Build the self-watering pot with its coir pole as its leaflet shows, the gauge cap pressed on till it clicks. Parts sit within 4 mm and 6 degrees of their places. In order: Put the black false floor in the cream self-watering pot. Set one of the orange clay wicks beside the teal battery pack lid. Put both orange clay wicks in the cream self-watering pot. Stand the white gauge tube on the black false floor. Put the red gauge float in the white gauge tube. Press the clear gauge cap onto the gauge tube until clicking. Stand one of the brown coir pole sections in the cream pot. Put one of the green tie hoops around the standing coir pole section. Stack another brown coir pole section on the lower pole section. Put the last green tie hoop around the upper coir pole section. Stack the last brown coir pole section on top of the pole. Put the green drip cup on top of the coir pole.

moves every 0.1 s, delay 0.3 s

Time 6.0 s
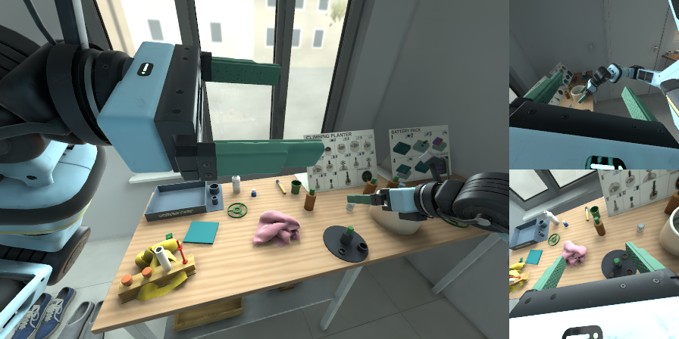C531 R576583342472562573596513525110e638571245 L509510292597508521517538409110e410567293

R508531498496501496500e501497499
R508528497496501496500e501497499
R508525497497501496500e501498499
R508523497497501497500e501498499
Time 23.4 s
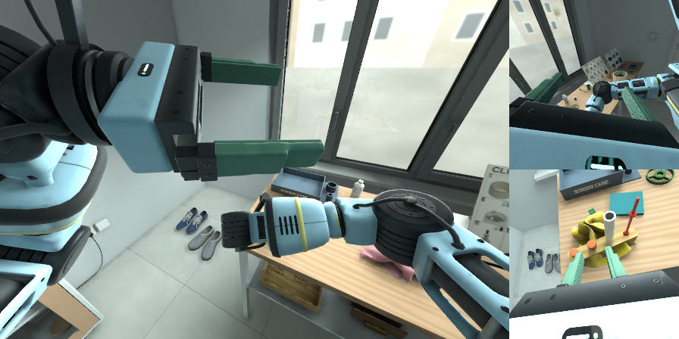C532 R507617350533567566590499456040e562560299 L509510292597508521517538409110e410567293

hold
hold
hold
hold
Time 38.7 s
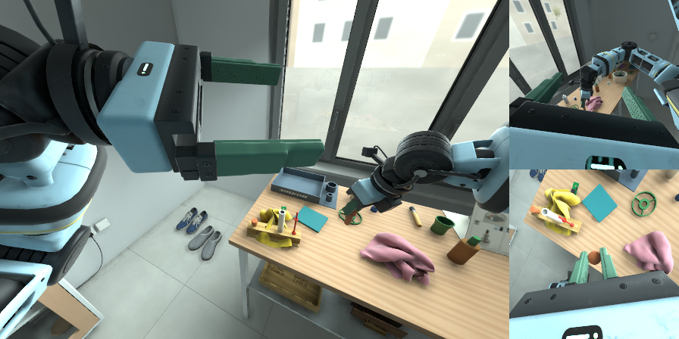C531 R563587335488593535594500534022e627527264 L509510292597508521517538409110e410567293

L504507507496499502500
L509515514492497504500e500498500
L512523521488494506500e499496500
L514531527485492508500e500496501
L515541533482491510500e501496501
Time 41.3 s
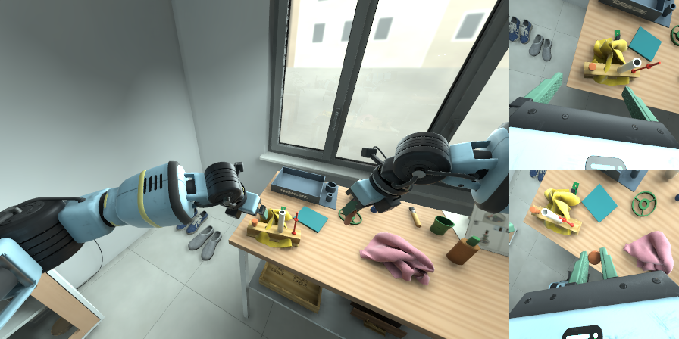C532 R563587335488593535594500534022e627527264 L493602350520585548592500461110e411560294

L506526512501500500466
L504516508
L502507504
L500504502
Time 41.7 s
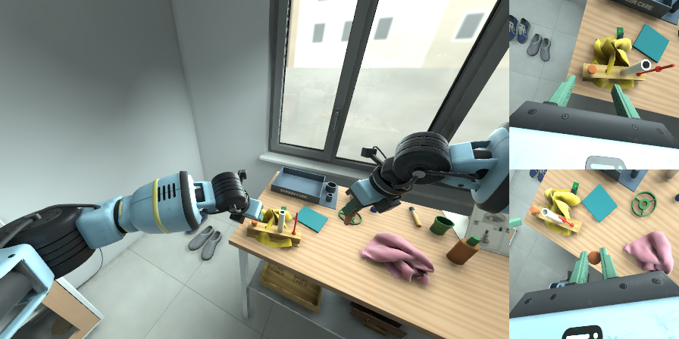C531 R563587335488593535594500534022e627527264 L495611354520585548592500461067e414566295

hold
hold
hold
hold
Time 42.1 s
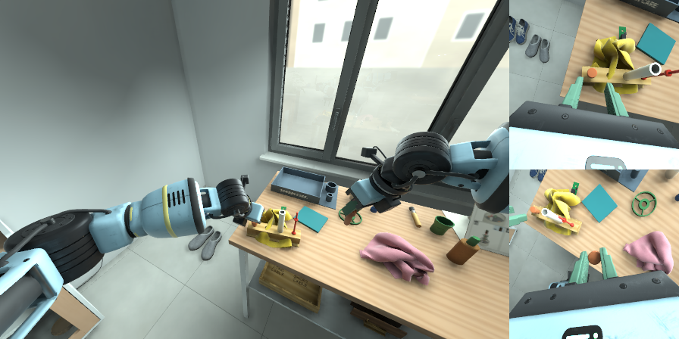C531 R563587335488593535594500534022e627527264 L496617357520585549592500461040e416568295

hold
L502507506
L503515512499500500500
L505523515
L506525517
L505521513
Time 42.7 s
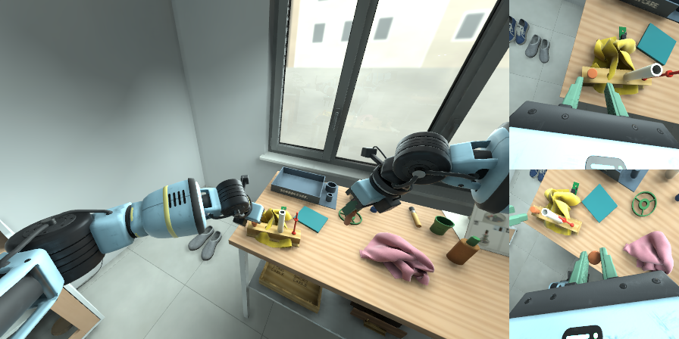C531 R563587335488593535594500534022e627527264 L496618358520585549592500461040e417569295

L503514508
L501506503
hold
L500500500
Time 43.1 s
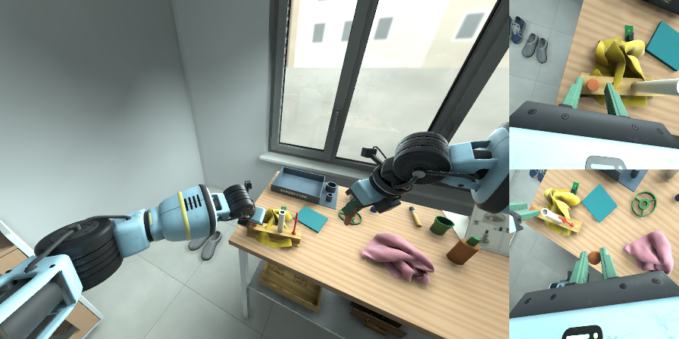C532 R563587335488593535594500534022e627527264 L498627364520585548592500461040e424573295

L500500500500500499460
hold
L500500500500500500500
hold
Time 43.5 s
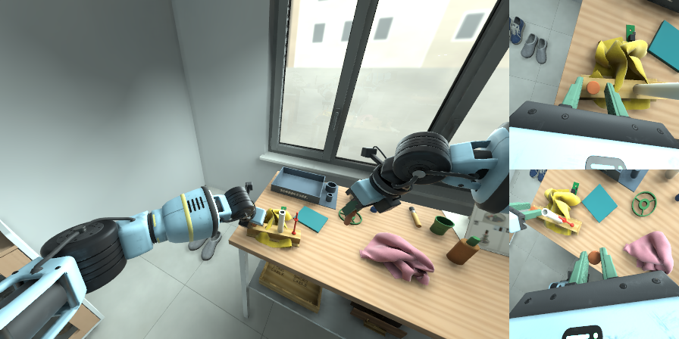C531 R563587335488593535594500534022e627527264 L499630365520585548592500461040e425574295

hold
hold
L500492500
L500484500
L500477500
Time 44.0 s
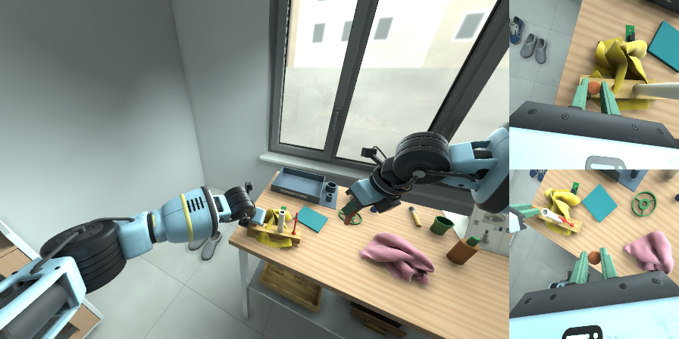C531 R563587335488593535594500534022e627527264 L499630365521585548592500461022e425574295

L500472499e496483504
L498462495499502500500
L495454488499505500500
R500499500 L492448478500508500500
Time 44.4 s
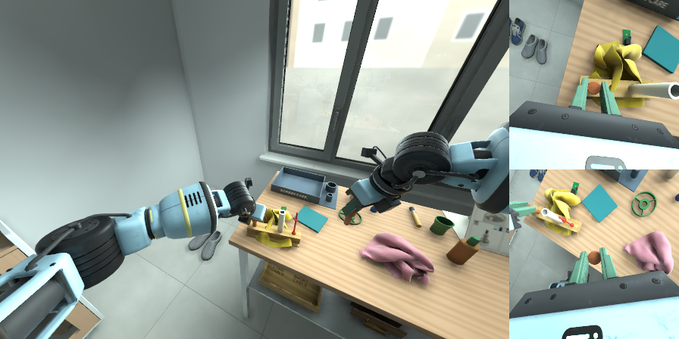C532 R563587335488593535594500534022e627527264 L499624365521585548592500461022e424571296

L489451470500510500500
L486453464500511500500
L485457460500511500500
L485461460499510500500
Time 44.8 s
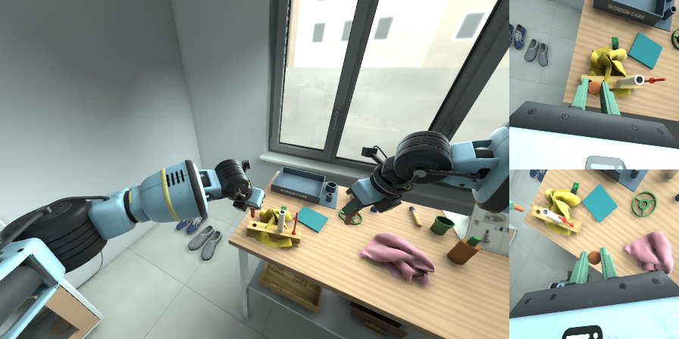C532 R563587335488593535594500534022e627527264 L497604360524585547589499455022e417561296

L486466464499509501500e476481490
L489475473500506501500e483484492
L493484483500503500500
L497493492
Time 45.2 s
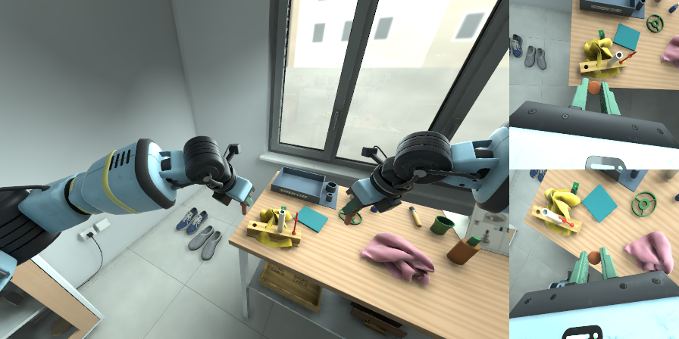C532 R563587335488593535594500534022e627527264 L491585343531585543581499442022e403553292

hold
hold
hold
hold
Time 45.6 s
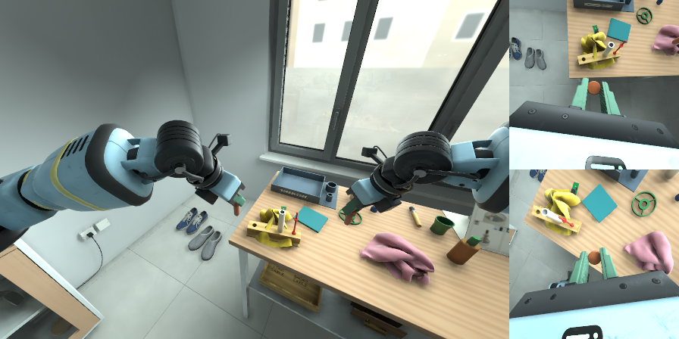C531 R563587335488593535594500534022e627527264 L487577335533585541578500437022e398548289

B500499499
B500497498
B501495497
B501493496
B502490495
B502488494
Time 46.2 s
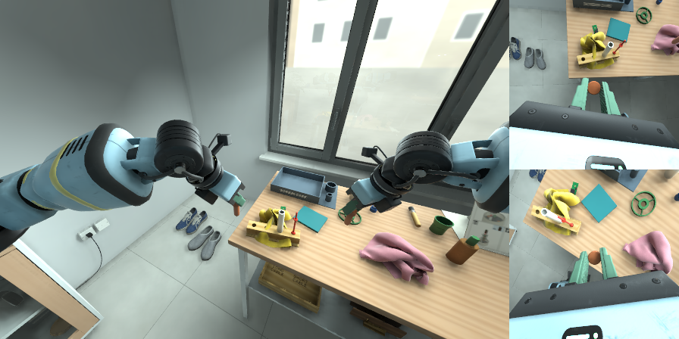C532 R564587335488593535594500534022e627527264 L487577335533585541578500437022e398548289

B502486493
B502485492
B502483490
B503481489
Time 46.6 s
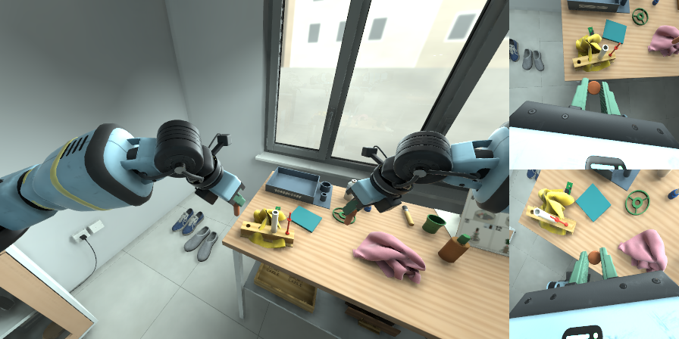C532 R563587335488593535594500534022e627527264 L487577335533585541578500437022e398548289

B503478489
B503477488
B503475486
B504474485
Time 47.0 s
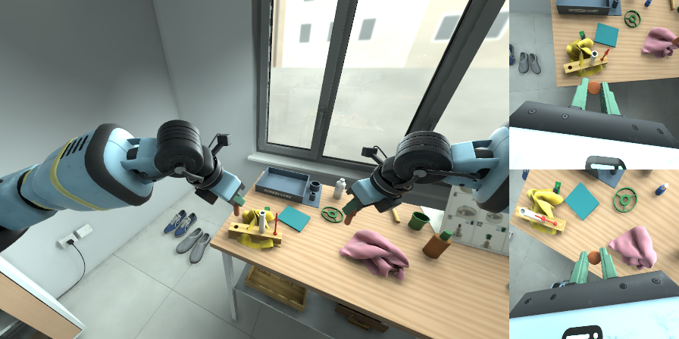C531 R564587335488593535594500534022e627527264 L487577335533585541578500437022e398548289

B504472485
B504470484
B504469484
B504468483
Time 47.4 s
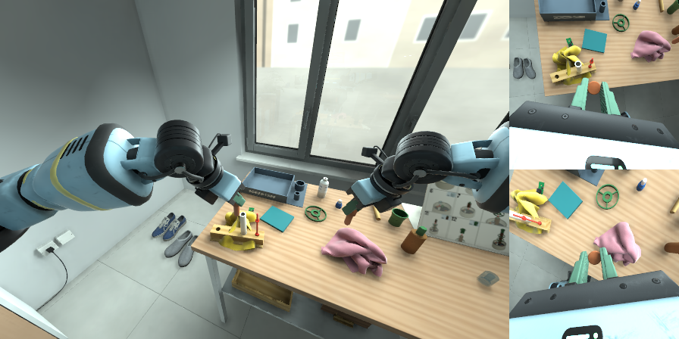C531 R563587335488593535594500534022e627527264 L487577335533585541578500437022e398548289

B504467482
B504466481
B505465481
B505463480
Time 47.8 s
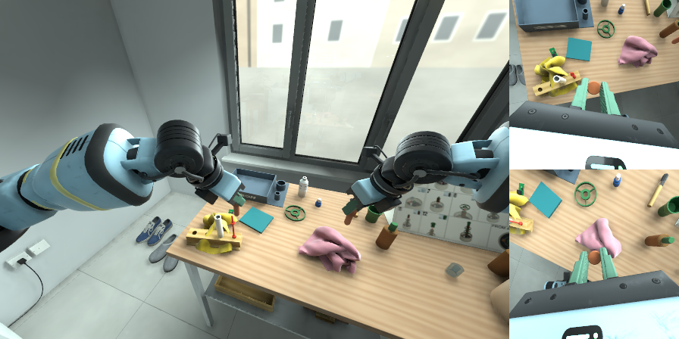C532 R563587335488593535594500534022e627527264 L487577335533585541578500437022e398548289

B505462479
B505462479
B505462479
B505461479
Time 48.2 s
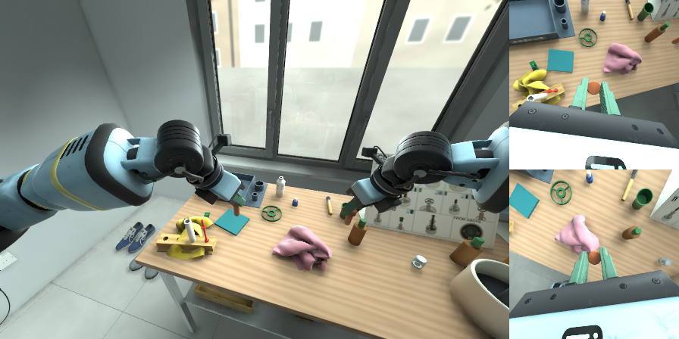C532 R564587335488593535594500534022e627527264 L487577335533585541578500437022e398548289

B505460478
B505460478
B505460478
B505460479
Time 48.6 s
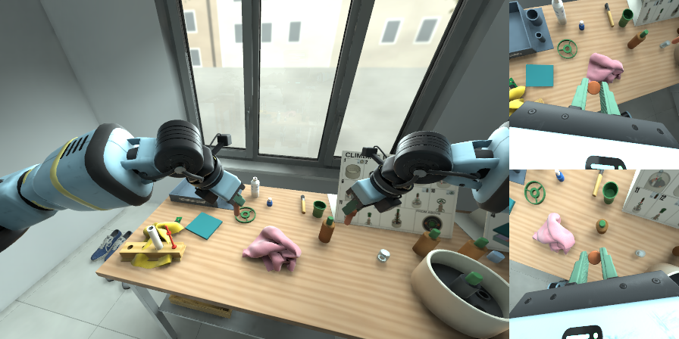C532 R564587335488593535594500534022e627527264 L487577335533585541578500437022e398548289

B505460479
B505461478
B505461478
B505461479
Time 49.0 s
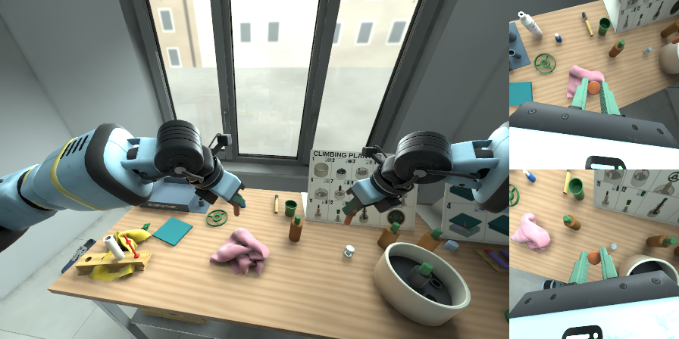C532 R563587335488593535594500534022e627527264 L487577335533585541578500437022e398548289

B505462480
B505462479
B505463480
B505464480
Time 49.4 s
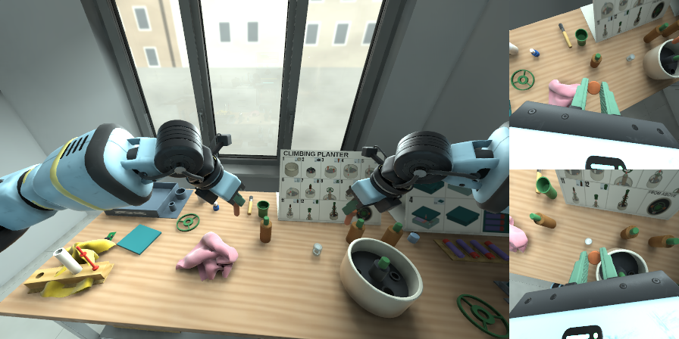C532 R563587335488593535594500534022e627527264 L487577335533585541578500437022e398548289

B505465481
B504466482
B504467482
B504469483
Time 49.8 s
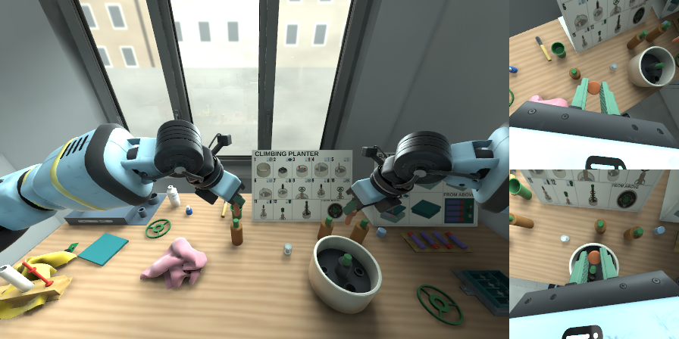C532 R563587335488593535594500534022e627527264 L487577335533585541578500437022e398548289

B504470483
B504471484
B504473485
B504475487
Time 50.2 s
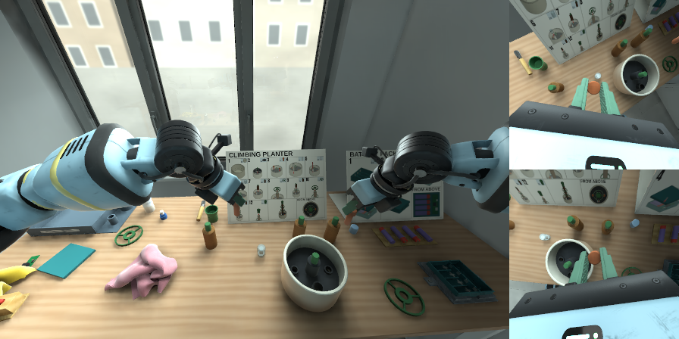C531 R563587335488593535594500534022e629527263 L487577335533585541578500437022e400548290

B503476487
B503478488
B503480489
B503481490
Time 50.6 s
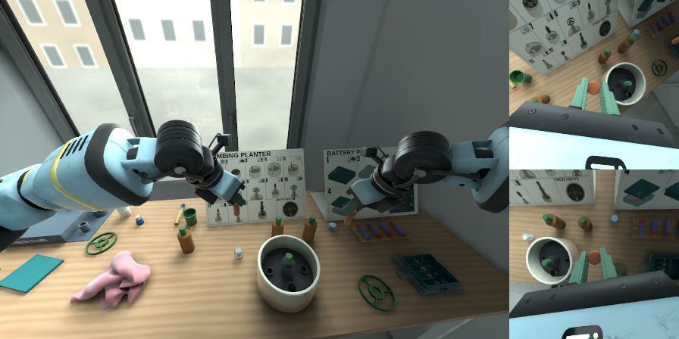C532 R563587335488593535594500534022e628527264 L487577335533585541578500437022e399548290

B502483491
B502485492
B502487493
B501489494
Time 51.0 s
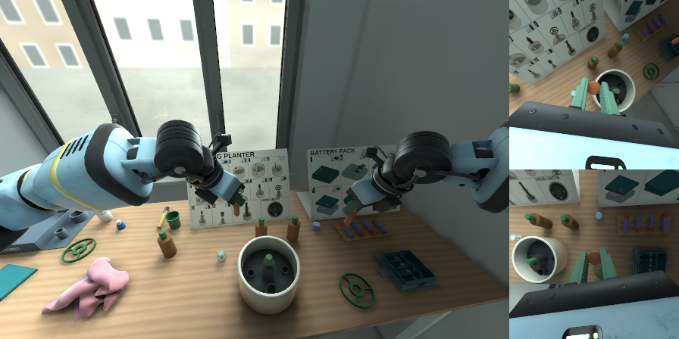C532 R563587335488593535594500534022e627527264 L487577335533585541578500437022e398548289

B501491495
B501494496
B501496498
hold
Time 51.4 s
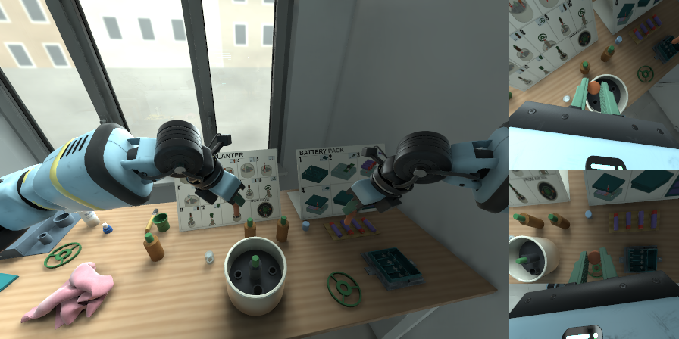C532 R563587335488593535594500534022e627527264 L487577335533585541578500437022e397548289

hold
hold
hold
hold
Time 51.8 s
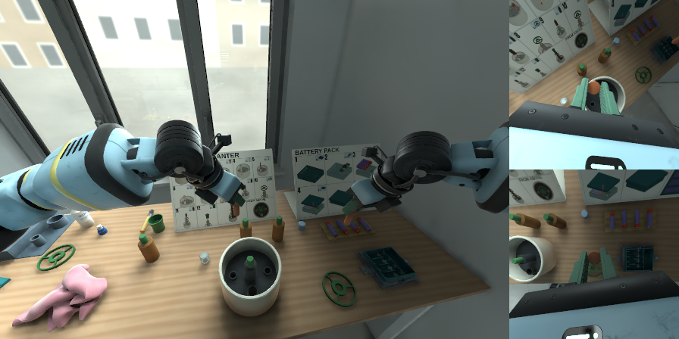C532 R563587335488593535594500534022e627527264 L487577335533585541578500437022e398548289

L504504495500502500500
L509510488500506500500
L516517479500512500500
L521522473500518500500
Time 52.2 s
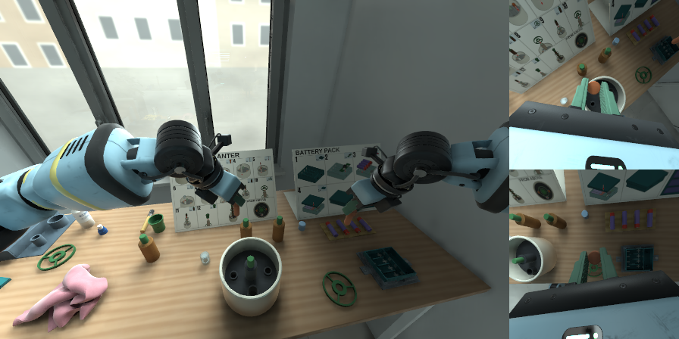C531 R563587335488593535594500534022e627527264 L487577335533585541578500437022e398548289

L524528468500524500500
L524532467500527499500
L521534471500526499500
L516532477500521500500
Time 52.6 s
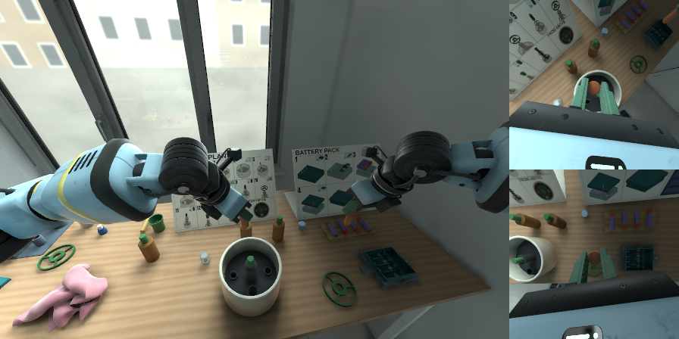C531 R563587335488593535594500534022e627527264 L494584326540585534565500424022e399553290

L509525486500513500500
L504517494500506500500e500507499
L501509499500503500500e499502499
L500504500e499501500
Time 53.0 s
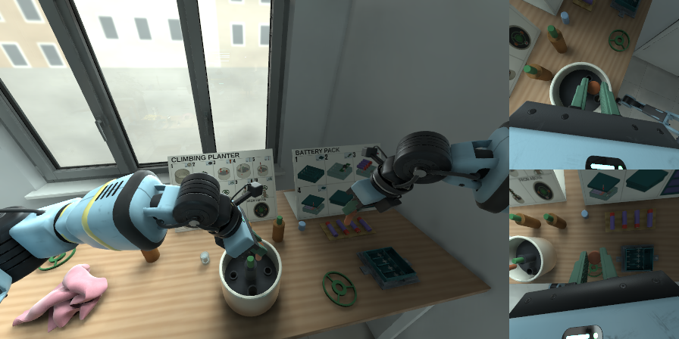C532 R563587335488593535594500534022e627527264 L503599314550585517533500405022e401562290

hold
hold
L500499500
hold
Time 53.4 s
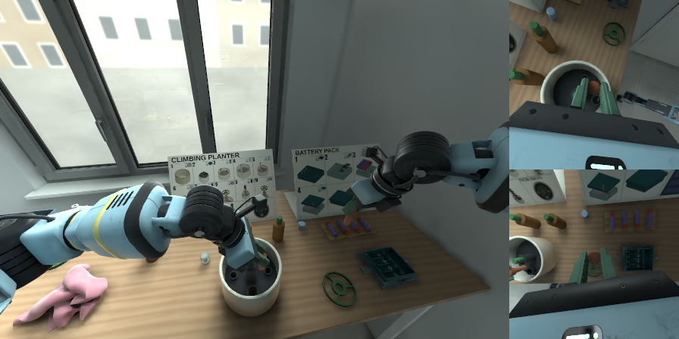C531 R563587335488593535594500534022e627527264 L504604312551585514526500404022e401565290

hold
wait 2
L504503506
L509507512
L511516514
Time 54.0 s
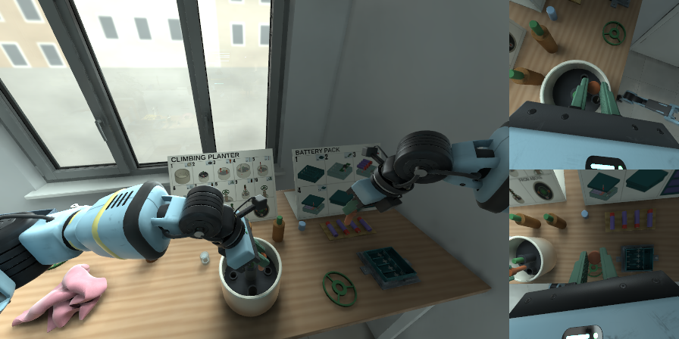C532 R563587335488593535594500534022e627527264 L504603312551585514527500404022e401564290

L511524514
L507526509
L503523504
L501516501
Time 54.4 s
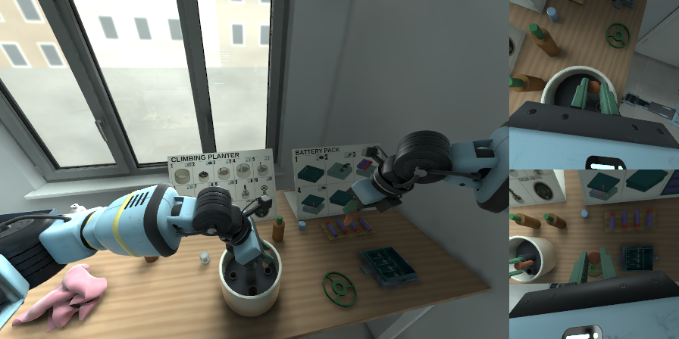C532 R563587335488593535594500534022e627527264 L508609317551585513526499404022e405566291

L500511500
L500508500
L500507500
L500505500
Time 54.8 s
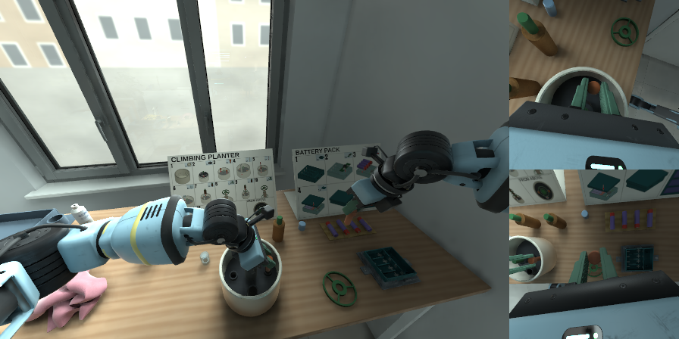C532 R563587335488593535594500534022e627527264 L509618318551585514526500404022e407572291

hold
hold
hold
L500505500
